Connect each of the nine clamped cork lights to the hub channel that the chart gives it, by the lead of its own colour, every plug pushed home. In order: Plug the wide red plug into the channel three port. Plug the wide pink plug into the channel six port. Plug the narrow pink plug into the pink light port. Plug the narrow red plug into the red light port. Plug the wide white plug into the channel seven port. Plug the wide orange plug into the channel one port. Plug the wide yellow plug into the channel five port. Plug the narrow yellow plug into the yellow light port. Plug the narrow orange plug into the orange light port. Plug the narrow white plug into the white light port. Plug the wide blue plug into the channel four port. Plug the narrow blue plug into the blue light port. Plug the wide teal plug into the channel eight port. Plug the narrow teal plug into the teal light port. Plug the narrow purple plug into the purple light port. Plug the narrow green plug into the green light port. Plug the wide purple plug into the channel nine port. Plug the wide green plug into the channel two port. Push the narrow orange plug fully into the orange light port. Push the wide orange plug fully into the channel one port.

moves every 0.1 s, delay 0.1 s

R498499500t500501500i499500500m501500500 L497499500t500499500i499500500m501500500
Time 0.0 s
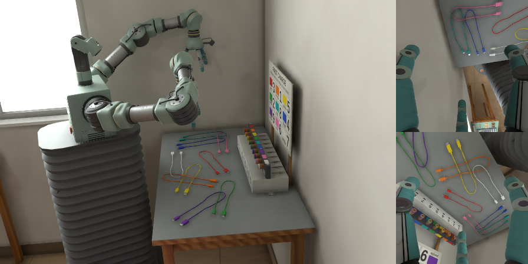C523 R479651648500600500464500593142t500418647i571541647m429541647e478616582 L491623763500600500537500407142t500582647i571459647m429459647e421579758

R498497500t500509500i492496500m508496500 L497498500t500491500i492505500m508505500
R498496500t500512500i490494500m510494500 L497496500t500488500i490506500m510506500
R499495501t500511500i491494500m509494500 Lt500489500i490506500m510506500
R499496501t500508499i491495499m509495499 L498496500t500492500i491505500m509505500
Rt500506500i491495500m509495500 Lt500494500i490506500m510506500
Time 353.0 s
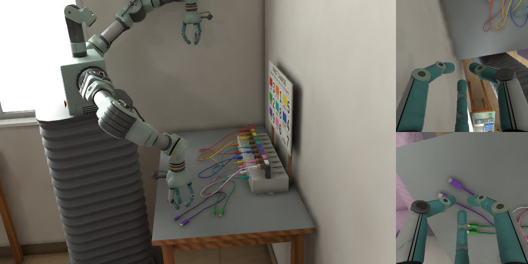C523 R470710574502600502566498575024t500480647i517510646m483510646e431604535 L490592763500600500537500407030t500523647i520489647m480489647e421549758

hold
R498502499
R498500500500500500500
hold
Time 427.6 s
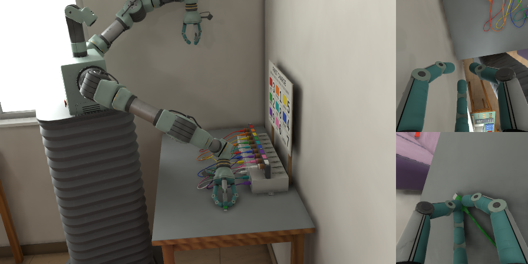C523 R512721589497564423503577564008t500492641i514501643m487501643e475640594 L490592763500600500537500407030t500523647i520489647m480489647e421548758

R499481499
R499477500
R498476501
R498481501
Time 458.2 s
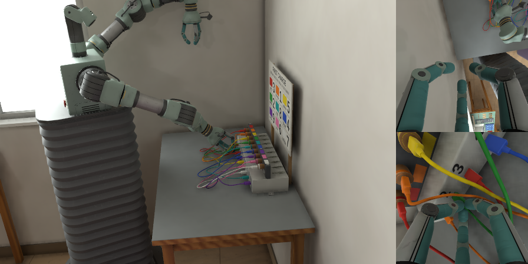C523 R530715702575566503434576498003t500496643i509509646m491508645e476642639 L489592763500600500537500407030t500523647i520489647m480489647e421549758

hold
R511496496
hold
R506496497
R500497497i489490493
R497497497t500502499
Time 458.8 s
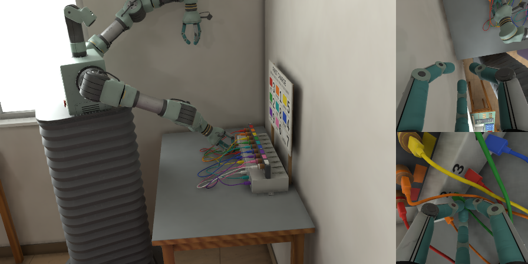C523 R530715702576565503435576498003t500495643i509508646m491508645e476643639 L490592763500600500537500407030t500523647i520489647m480489647e421549758

R496498498
Rt500498500i494494496m505496497
Rt500490502i503500499m496501500
Rt500484503i510505501m490506502
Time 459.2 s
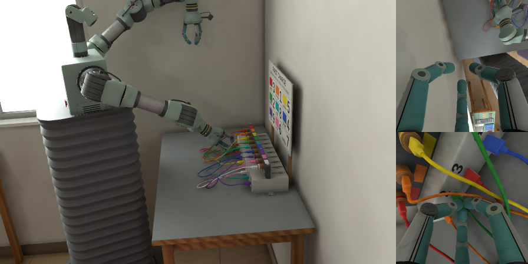C523 R530715702576565503435576498004t500492644i509506646m491505645e476643639 L490592763500600500537500407030t500523647i520489647m480489647e421548758

Rt500484503i511506501m489507502
Rt500491501
Rt500497500m496502500
Ri503502500
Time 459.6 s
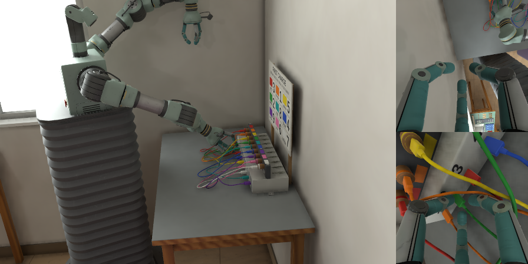C523 R530715702577564503436577498030t500477647i520511646m480511647e476643639 L490592763500600500537500407030t500523647i520489647m480489647e421548758

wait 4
Ri501501501
R498498499
hold
hold
Ri499500500
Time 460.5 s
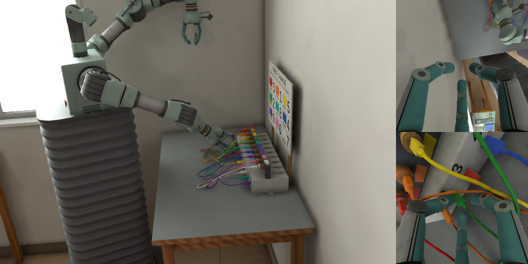C523 R529715702577564503436577498030t500477647i520512647m480511646e476643638 L490592763500600500537500407030t500523647i520489647m480489647e420548758

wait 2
R498497499
R497496499t500504500i496498500m503498500
R497496499t500512500i490494500m510494500
hold
R498498499t500503499i495497498m504498499
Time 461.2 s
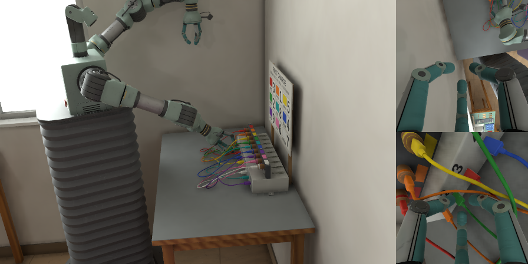C523 R529714702577564503436577498018t500484647i515509647m485509647e476643638 L490592763500600500537500407030t500523647i520489647m480489647e421548758

Rt500509496i487492493m512493494
Rt500503499i496498498m503498498
Rt500509497i490494495m510494495
hold
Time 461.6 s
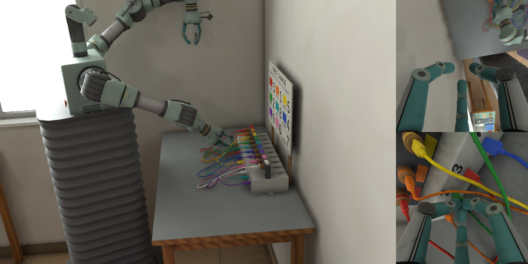C523 R529714702577564503436577498001t500491645i507504644m492504644e476643638 L490592763500600500537500407030t500523647i520489647m480489647e421548758

Rt500506497i492496496m508496496
Rt500506497i491495495m509496495
R500498499t500507496i490495494m510495494
R506498499t500508496i489494493m511494493
R512498498t500507496i490494494m510495494
R517497497t500506497i491495495m509495495
R520496496m508495495
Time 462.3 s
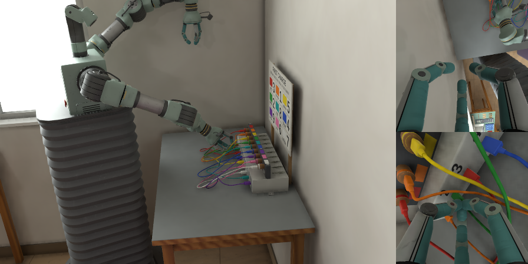C523 R529714702576565503435576498000t500493644i506504644m493504644e476643638 L490592763500600500537500407030t500523647i520489647m480489647e421548758

R520497496t500504498i492494496m508495496
hold
Rm507493496
R518498496t500502499
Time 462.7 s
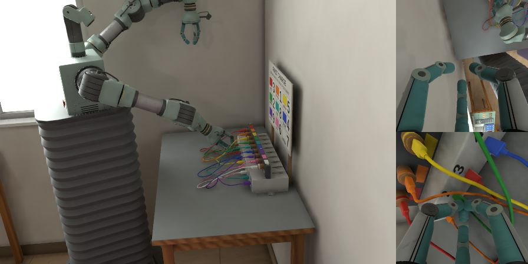C523 R530714702575566503434575498001t500495643i506508645m493508644e476642639 L489592763500600500537500407030t500523647i520489647m480489647e421549758

Ri493491496
hold
hold
hold
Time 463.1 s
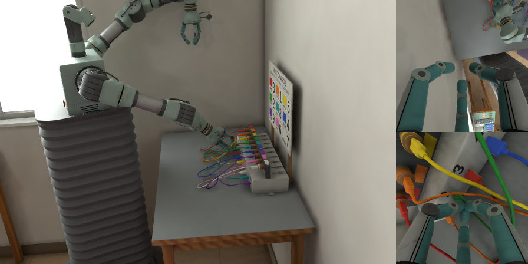C523 R530714702575567503434575497002t500496643i506510645m494510645e476642639 L489592763500600500537500407030t500523647i520489647m480489647e422549758

hold
R509497497
R502497498
R499497498
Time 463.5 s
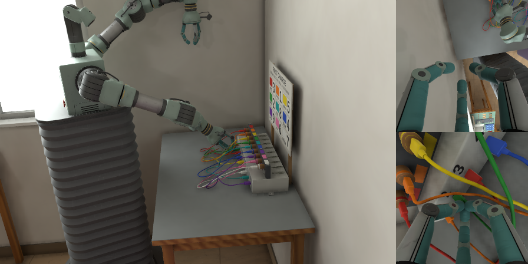C523 R530714702575566503434575498001t500496643i506509645m494509645e476642639 L489592763500600500537500407030t500523647i520489647m480489647e422549758

R498497499t500500499i493492496m507492496
Rt500496501i498495498m502495498
Rt500488502i507500500m493501500
R501497498t500484504i513504502m488504502
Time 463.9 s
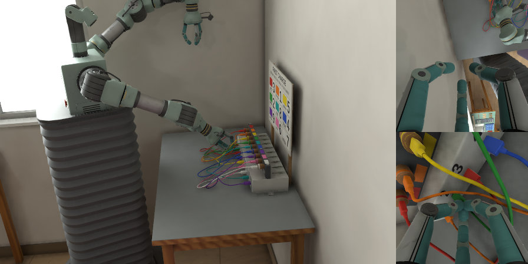C523 R529714702576565503435576498001t500493644i506507645m493506645e476643638 L490592763500600500537500407030t500523647i520489647m480489647e421548758

Rt500486502i515505502m486506502
Rt500492501i512505502m490504502
Ri505502501m496502501
hold
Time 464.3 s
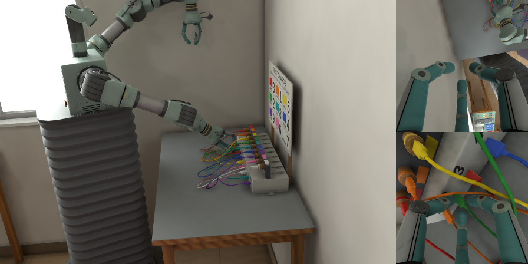C523 R530714701576564503436576498029t500478646i520511646m480511646e476643638 L490592763500600500537500407030t500523647i520489647m480489647e421548758

hold
hold
R496498500
R495499500t500503500i496498500m504498500
R494499500t500511500i489494500m510494500
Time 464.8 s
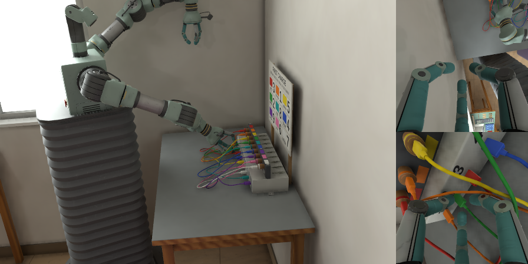C523 R529714702577564503436577498029t500478646i520511647m481511647e476643638 L490592763500600500537500407030t500523647i520489647m480489647e420548758

Rt500511500
Rt500504498i493496497m506496497
Rt500511495i484491491m516491491
Rt500502499i496498498m504498498
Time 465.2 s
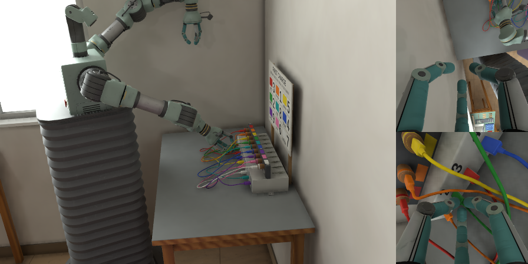C523 R528714702577564503436577498005t500488645i508504644m491505644e476643638 L490592763500600500537500407030t500523647i520489647m480489647e420548758

Rt500508498i491495496m509495496
Rt500506498i491496496m508496496
Rt500507497i490495495m510495495
Rt500507496i489494493m511494493
R501498499t500508496i488493492m512494493
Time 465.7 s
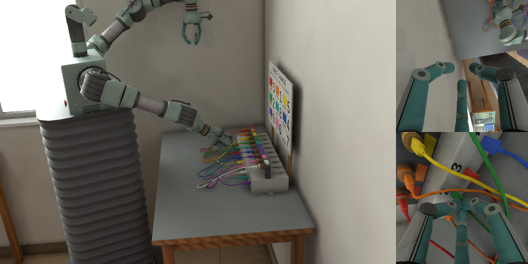C523 R528714702576564503436576498000t500492644i506503644m494503644e476643638 L490592763500600500537500407030t500523647i520489647m480489647e421548758

R506497498
R512496497t500506497i490495494m510495494
R516495496t500505498i491495495m509495495
R519494495t500496503i504502503m496502503
R518494495i505501503
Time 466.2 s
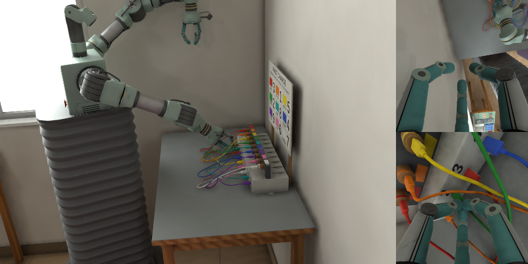C523 R529714702576565503435576498000t500493645i506506645m494506645e476643638 L489592763500600500537500407030t500523647i520489647m480489647e421548758

Rt500496502i506500503m495500503
R516497495i505498502m495498502
hold
Ri505495502m495495502
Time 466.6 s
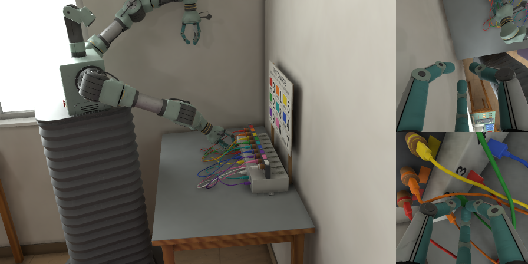C523 R530713702575566504434575498011t500489647i506513646m494513646e476642638 L489592763500600500537500407030t500523647i520489647m480489647e421549758

Ri506492502m495492502
Ri506491502m494491502
R513498495i507489502m494489502
Ri507488501m494488501
Ri508487501m493487501
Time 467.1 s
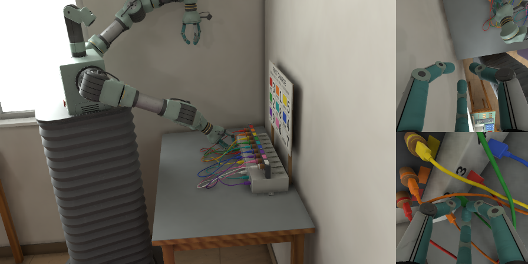C523 R530713702575566504434575498010t500489647i506513646m494513647e477642638 L489592763500600500537500407030t500523647i520489647m480489647e421549758

R514497495i508486501m493486501
R515495495i508486501m492486501
R516494495i508485501m492485501
R517493494i509485501m491485501
Ri509484500m490484500
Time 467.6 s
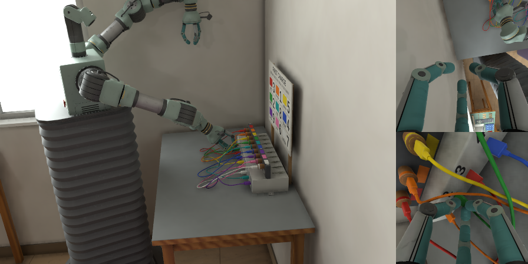C523 R530713702574567504433574497008t500489647i506511647m494511647e477642638 L489592763500600500537500407030t500523647i520489647m480489647e421549758

Ri510484500m490484500
Ri510483500m489483500
Ri511483500m489483500
Ri512482500m488482500
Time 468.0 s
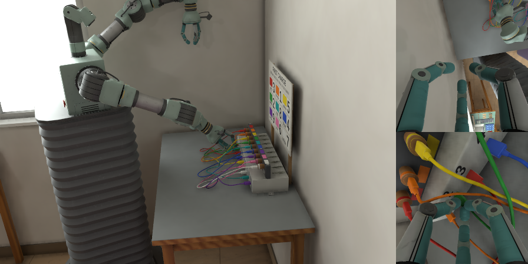C523 R530713702574567504433574497006t500489647i507509646m493509646e477642638 L489592763500600500537500407030t500523647i520489647m480489647e421549758

Ri512482500m488482500
Ri513482501m487482500
Ri514482501m486482500
Rm489487500
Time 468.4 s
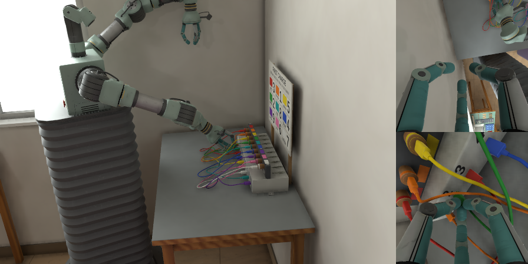C523 R530712702574567504433574498011t500489646i507509646m483493646e477641638 L489592763500600500537500407030t500523647i520489647m480489647e421549758

Rm504508501
R515498495i514479501m509514501
R511500496m509512501
R507502497i514478501m505507500e499500504
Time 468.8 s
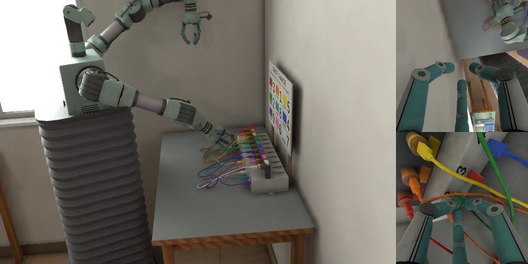C523 R530713702575567503434575498007t500489646i508508646m488503647e477642638 L489592763500600500537500407030t500523647i520489647m480489647e422549758

R504504498i515477500
R502503498
R503501497
R503500497t500492500i517492499m493504500
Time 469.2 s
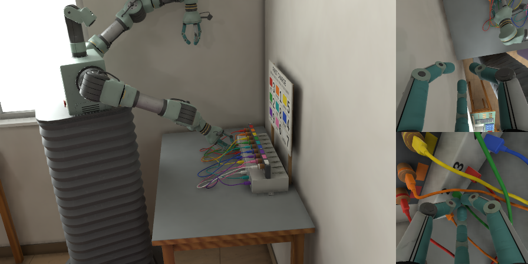C523 R530714702576565502435576498015t500489646i521488646m491506647e476642639 L490592763500600500537500407030t500523647i520489647m480489647e421549758

R497500498t500488500i503517501m488506500
Ri498522501m486507500
Ri496519501m491505500
R497498499i497509500m498501500
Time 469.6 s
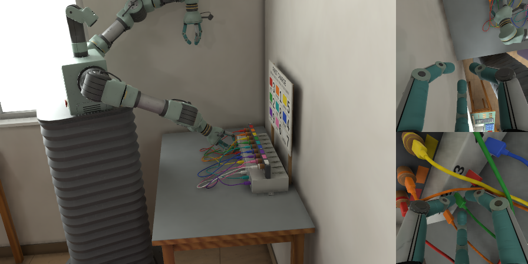C523 R530714702577564503436577498030t500478646i521506647m479512646e476642638 L490592763500600500537500407030t500523647i520489647m480489647e421548758

Ri498505499
Rm502499500
hold
Ri500501500
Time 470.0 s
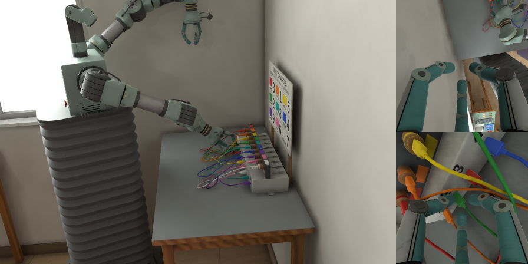C523 R529714702577564503436577498030t500477646i519511646m480512646e476643638 L490592763500600500537500407030t500523647i520489647m480489647e421548758

hold
hold
R492492500
R484485502
R473474503
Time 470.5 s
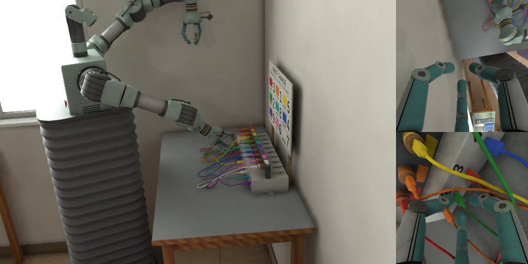C523 R528713702576564503436577498030t500477646i519511646m480512646e476642638 L490592763500600500537500407030t500523647i520489647m480489647e421548758

R465466504
R464463503
R467465502
R474472501
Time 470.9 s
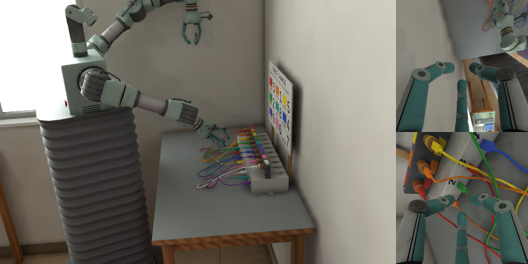C523 R518703703576564503436577498030t500477646i519511646m480512646e478641636 L490592763500600500537500407030t500523647i520489647m480489647e421548758

R481479500
R489487500
hold
hold
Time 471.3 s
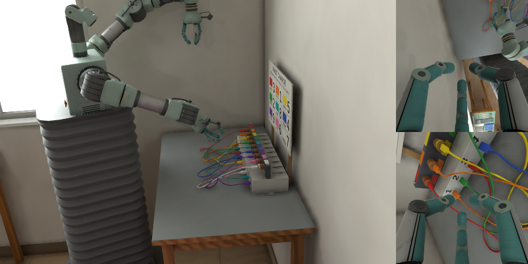C523 R513698703576564503436577498030t500477646i519511646m480512646e478640635 L490592763500600500537500407030t500523647i520489647m480489647e421548758

hold
hold
R497492499500492499500
R495486499500484499500
R495480498501472497500e516472464
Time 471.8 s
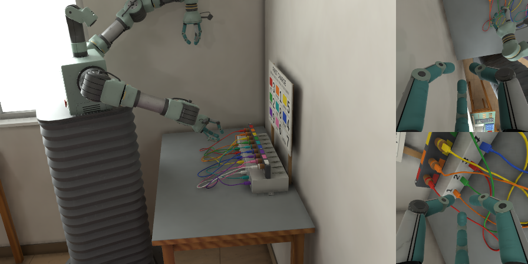C523 R513696704577564507436577494030t500477646i519511646m480512646e479639633 L490592763500600500537500407030t500523647i520489647m480489647e421548758

R495478497501463497500
R497479496501459496500
R499481496502459497500
R502484496502461497500
